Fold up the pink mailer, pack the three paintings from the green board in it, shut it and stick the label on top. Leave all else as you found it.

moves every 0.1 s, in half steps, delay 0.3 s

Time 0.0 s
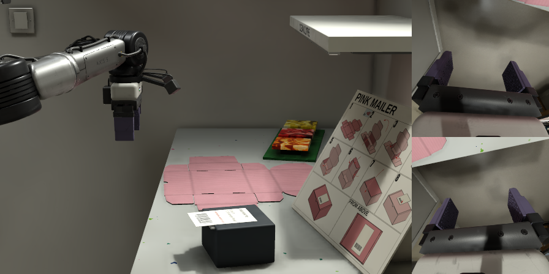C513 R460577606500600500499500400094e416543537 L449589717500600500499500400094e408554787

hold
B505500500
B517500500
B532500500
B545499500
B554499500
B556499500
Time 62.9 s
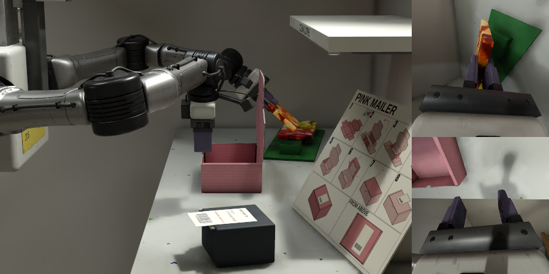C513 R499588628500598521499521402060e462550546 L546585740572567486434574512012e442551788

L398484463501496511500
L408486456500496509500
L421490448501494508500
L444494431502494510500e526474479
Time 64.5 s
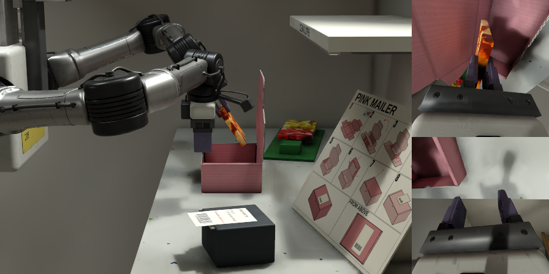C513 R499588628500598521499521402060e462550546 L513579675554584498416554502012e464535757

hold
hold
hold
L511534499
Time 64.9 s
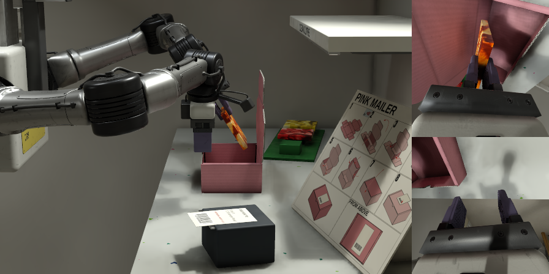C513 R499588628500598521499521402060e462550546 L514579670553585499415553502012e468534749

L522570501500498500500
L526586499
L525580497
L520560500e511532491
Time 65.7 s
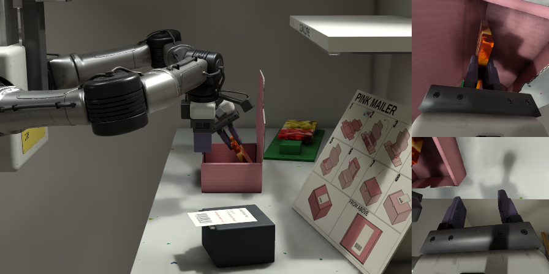C513 R499588628500598521499521402060e462550546 L520599670553585499415553501012e472545747

L500506500500500500540
L500502500500500500540
L500500500500500500540
L500500500500500500540
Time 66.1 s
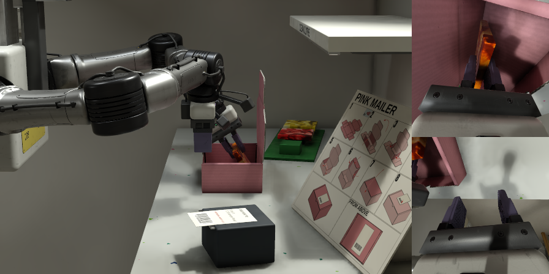C513 R499588628500598521499521402060e462549546 L521604670553585499415553501026e472548746

L500498500500500500536
hold
hold
hold
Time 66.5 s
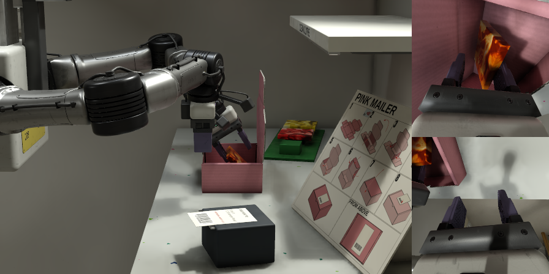C513 R499588628500598521499521402060e462549546 L521604670553585499415553501058e472548746

L500504500499500503500
L496516500500500513500
L489532501501500526500
L487544500502500532500
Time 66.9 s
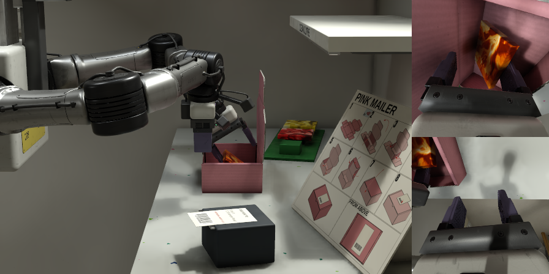C513 R499588628500598521499521402060e462549546 L521604670553585499415553501080e472548746

L487550500500500533500
L487548500499500531500
L485542500499500527500
L491524500500500515500
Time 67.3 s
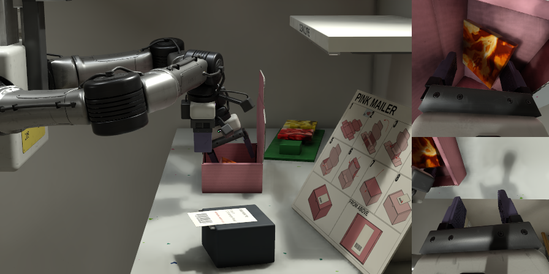C513 R499588628500598521499521402060e462549546 L519612670533594500406533501080e474553744

hold
L500500500
hold
L498492501
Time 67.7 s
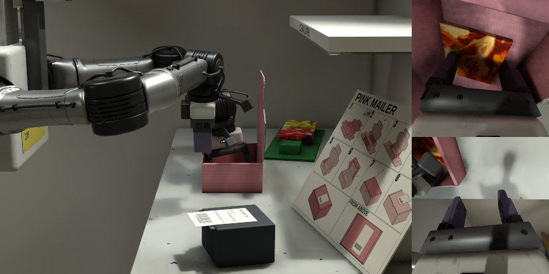C513 R499588628500598521499521402060e462549546 L517618670521598499402521501080e474557743

L491454500e495466504
L484416503500500500460
L480406520499500498500
L482422539500502496500
L485442564500502491500
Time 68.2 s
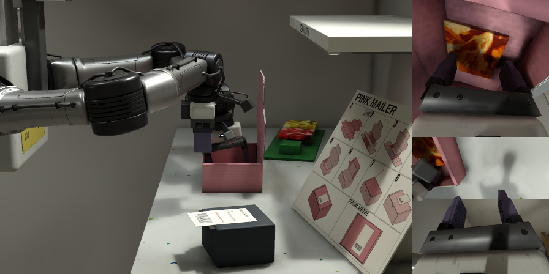C513 R499588628500598521499521402060e462550546 L516612670521598499402521501080e474554743

L486460585499504487500
L489470602498504486500e443488596
L491478605498504486500e436494595
L492480607499506483500e429500594
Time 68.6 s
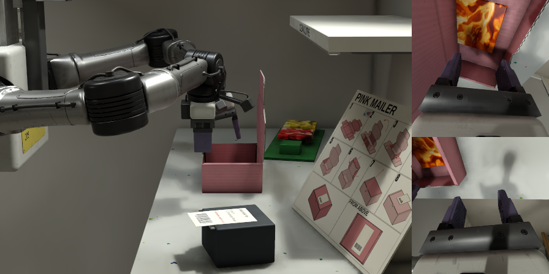C513 R499588628500598521499521402060e462550546 L512596680526597499403526502061e469545753

L492484607499506483500
L495488610499504483500
L500496610498504486500
L507500607498504486500
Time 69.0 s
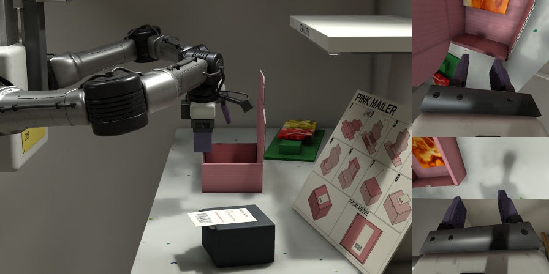C513 R499588628500598521499521402060e462549546 L510591706539592496408539506040e451544778

L519502604499504483500
L535504601499506483500
L548508597499506483500e455516527
L558508594499504483500
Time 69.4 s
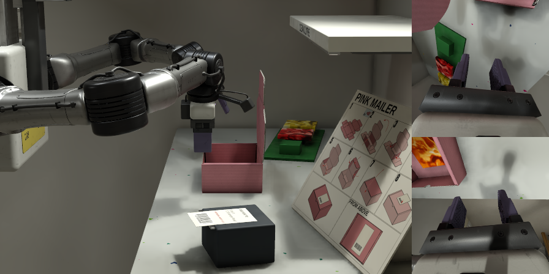C513 R499588628500598521499521402060e462550546 L512590729549587493414550508040e434551793

L560508593499504483500
L560510593497504484500
L561508591497504484500
L562508593499504483500
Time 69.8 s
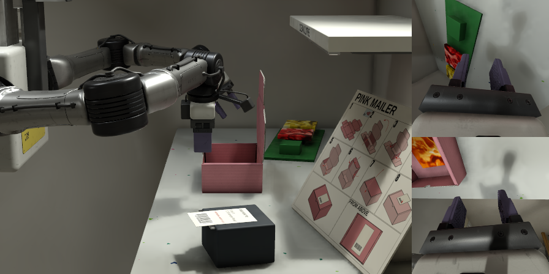C513 R499588628500598521499521402060e462550546 L523592749559580490421560511040e427554798

L561510591499504483500
L562514584499504483500e518510492
L564522568499504483500e531514486
L569544537496506482500e543526478
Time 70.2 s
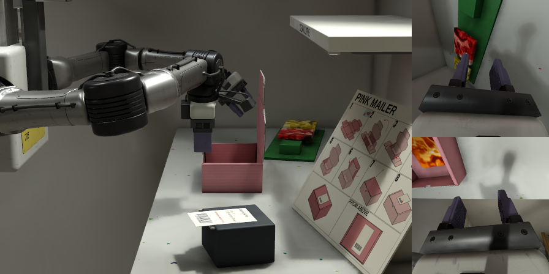C513 R499588628500598521499521402060e462550546 L534594767567573487428568513040e426557798

L568560504497504484500e550532470
L544544491499502489500e538520478
L516518493
hold
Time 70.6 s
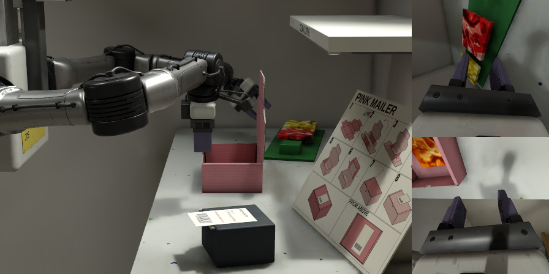C513 R499588628500598521499521402060e462550546 L548601779575564483437577514040e431561796

hold
hold
hold
L503500497
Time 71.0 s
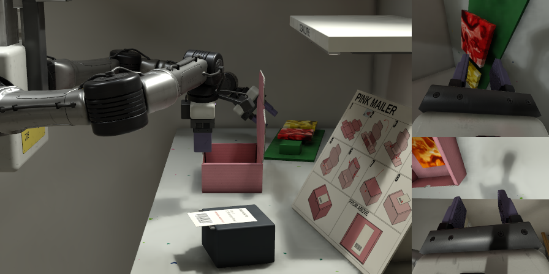C513 R499588628500598521499521402060e462550546 L552605778577562482440579514040e436564793

L503498497
hold
hold
hold
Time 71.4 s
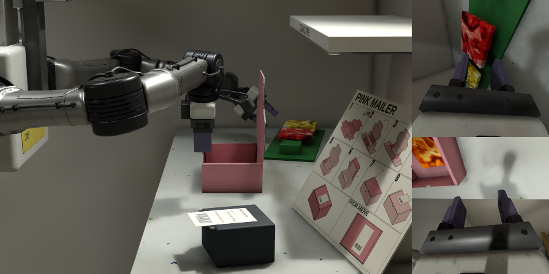C513 R499588628500598521499521402060e462550546 L552605778577562482440579514040e436564793

L514518496
L530536493
L540544491
L538540492
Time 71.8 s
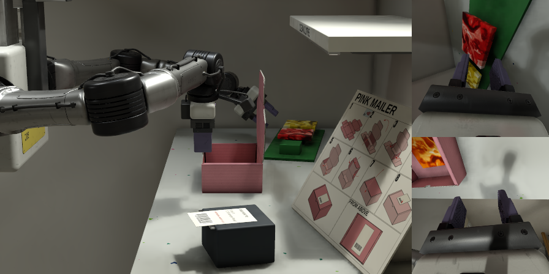C513 R499588628500598521499521402060e462550546 L553606777577562482440579514040e437564792

L538528492
L536514492500500500500
L523504494
hold
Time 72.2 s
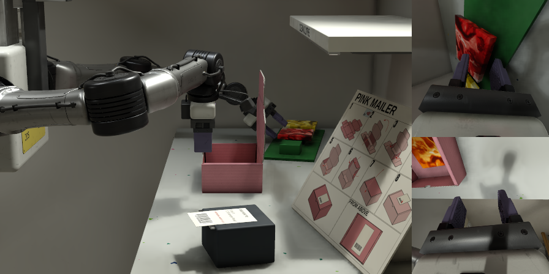C513 R499588628500598521499521402060e462550546 L560613776577562482440579514040e444568787

hold
L499500503500500500468
hold
hold
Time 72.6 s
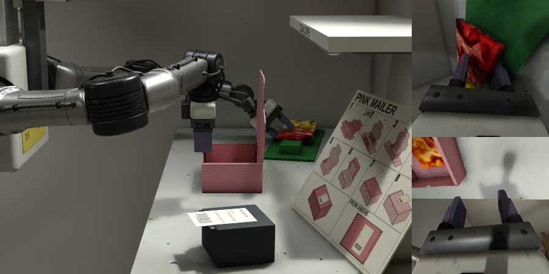C513 R499588628500598521499521402060e462550546 L564615775577562482440579514040e449571783

hold
hold
hold
L502506499
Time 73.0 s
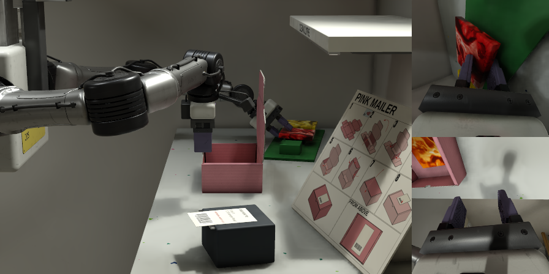C513 R499588628500598521499521402060e462550546 L564614775577562482440579514026e449571783

L505488498
L510462498
L505434498e502458499
L493412499501498506500
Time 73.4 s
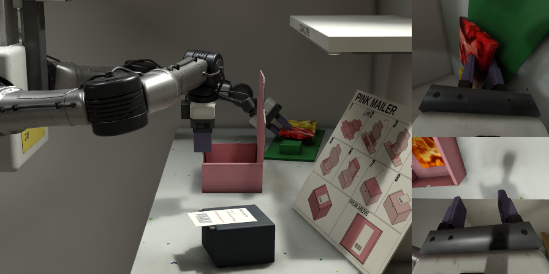C513 R499588628500598521499521402060e462550546 L565612775578560482441580514020e448570783

L475406498501496508500
L464414492501496508500
L450436472500496509500
L438458451500496509500
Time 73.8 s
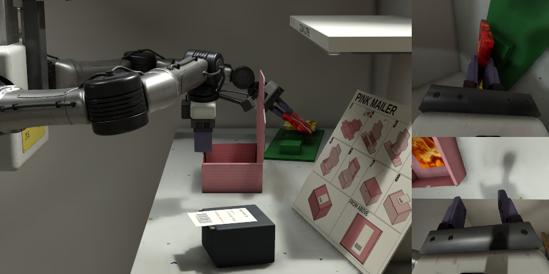C513 R499588628500598521499521402060e462549546 L565597774576562482439578514012e448563784

L427476436501496508500
L421486428501496508500e455478527
L420492426500496509500e462482522
L419492425500496509500e468486517
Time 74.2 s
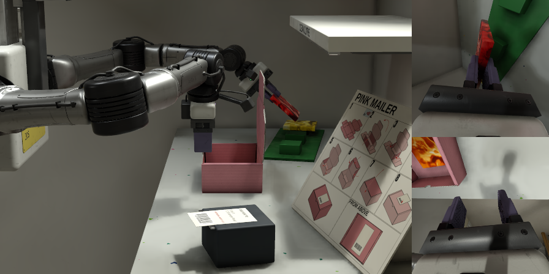C513 R499588628500598521499521402060e462549546 L551584765573567486434574512012e438553791

L419490423501496508500
L419492425501496508500
L421490424500496509500
L421492424500496509500
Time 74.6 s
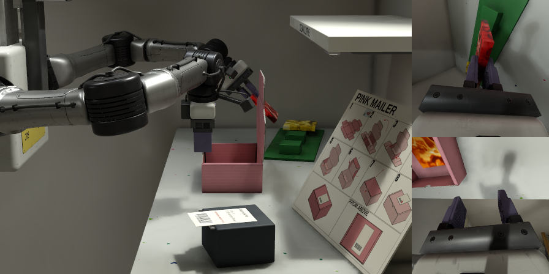C513 R499588628500598521499521402060e462550546 L533582750569571490429570510012e431550795

L427492421500498509500
L437494414500498509500e523478483
L457496405501496508500e545470469
L474496400501496508500e563468454
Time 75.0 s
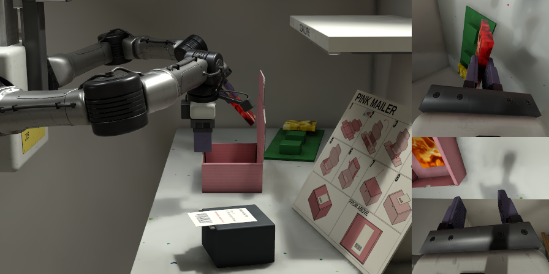C513 R499588628500598521499521402060e462550546 L517580734565575492425566508012e429548796

L489498393500496509500e574468440
L497498392499496507500e579468427
L503500391501496506500e579470418
L508500391501496506500e577474412
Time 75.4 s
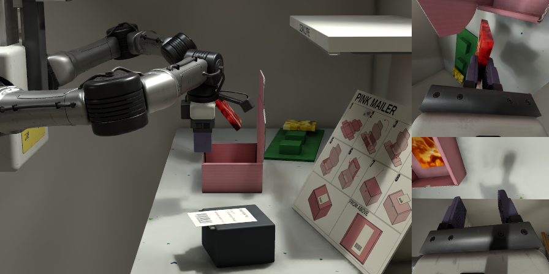C513 R499588628500598521499521402060e462550546 L510579716562579494422562506012e437543790

L512502391501496508500e571478406
L515502392500496509500e564480400
L515500392499496507500
L513500399501496506500
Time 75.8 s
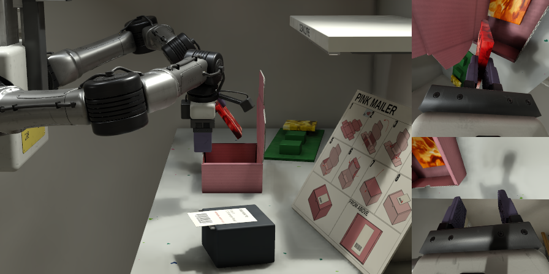C513 R499588628500598521499521402060e462549546 L511579690557582497418557503012e458536767

L509500437
L503500479
hold
hold
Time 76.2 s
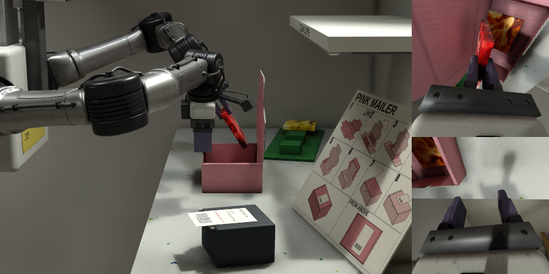C513 R499588628500598521499521402060e462550546 L514580670553585499415553501012e468533749

hold
hold
L499500503
L498500505
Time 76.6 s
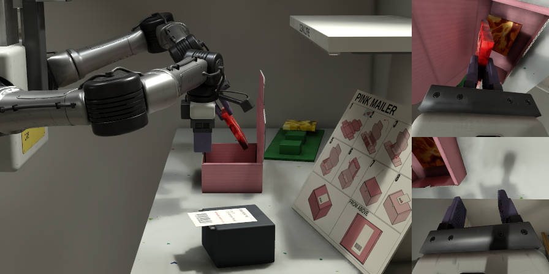C513 R499588628500598521499521402060e462550546 L514580670553585499415553501012e468534749

hold
hold
hold
L511528499
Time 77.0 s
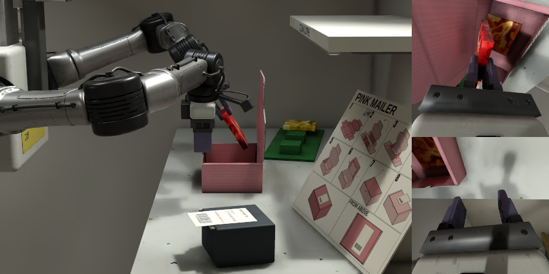C513 R499588628500598521499521402060e462550546 L514580670553585499415553501012e467534749

L522556499
L524568500
L522564499e513532490
L518550501500498500500e509522491
L513536500e506516495
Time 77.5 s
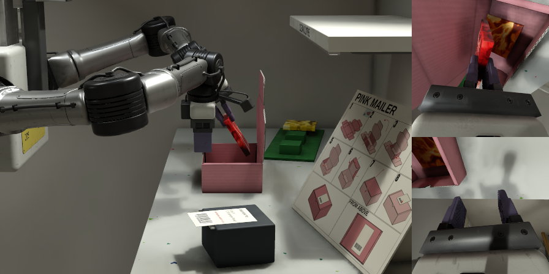C513 R499588628500598521499521402060e462550546 L516585670553585499415553501012e469537749

L509530500
L508526499500500500540
L504516500500500500540
L502506499500500500540
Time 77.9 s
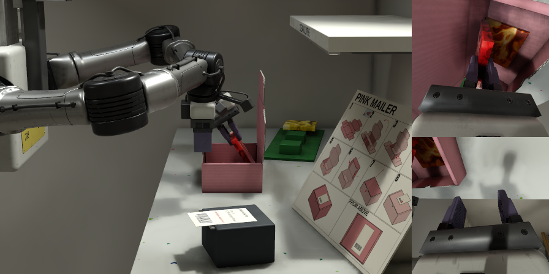C513 R499588628500598521499521402060e462549546 L520597670553585500415553501012e471543747

L500502500500500500540
L500500500500500500540
L500498500500500500540
L500498500500500500540
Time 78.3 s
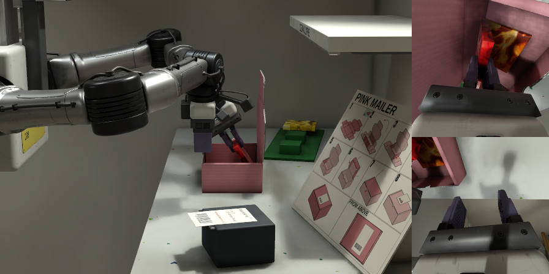C513 R499588628500598521499521402060e462549546 L521600670553585500415553501020e472545746

L500500500500500500537
hold
hold
hold
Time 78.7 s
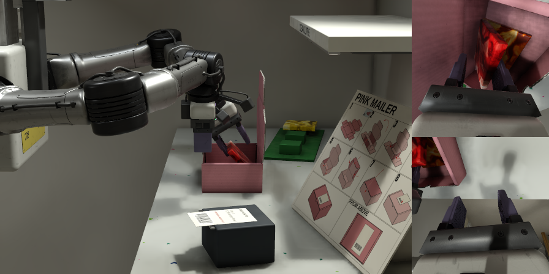C513 R499588628500598521499521402060e462549546 L521600670553585500415553501052e472545746

hold
L500502500
L496516500500500513500
L491534500499502527500
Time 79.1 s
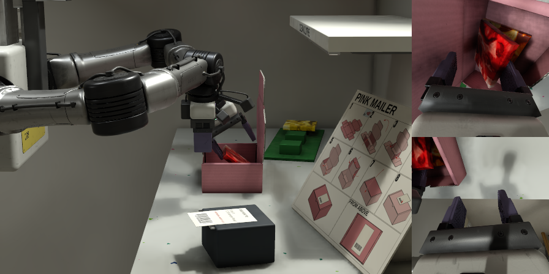C513 R499588628500598521499521402060e462549546 L521600670553585500415553501080e472545746

L489546501500500533500
L487552500502500532500
L485548500501500530500
L485540500499500527500
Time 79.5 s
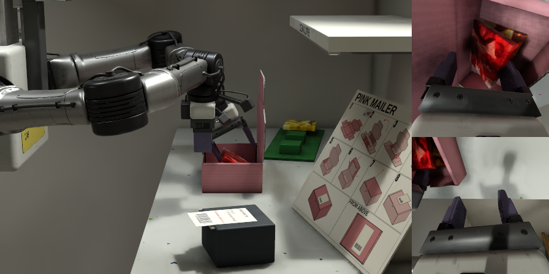C513 R499588628500598521499521402060e462549546 L520604670544590499410544501080e472547746

L491524500499500516500
hold
hold
hold
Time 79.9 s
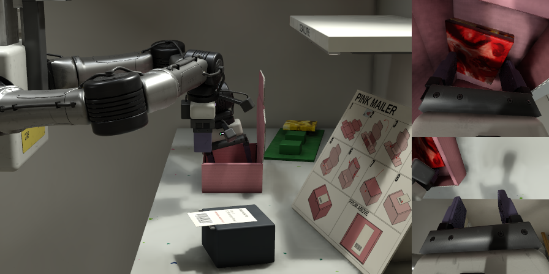C513 R499588628500598521499521402060e462549546 L517614670523597499403523501080e474553744

L494468501e496474502
L487434501
L486418502
L485426500
